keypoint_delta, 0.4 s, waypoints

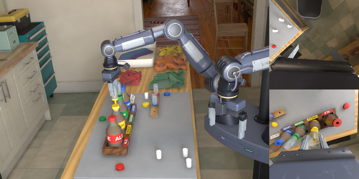R -162 700 1453, 0 100 1, -37 1 -93, 33. L 262 640 972, 0 100 0, 63 0 -78, 110. Base. Camera 1829, -4 43 90, 100 9 0

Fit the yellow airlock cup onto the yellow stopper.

R498502499494500484505500513 L500500500500500501500500501 B500500500
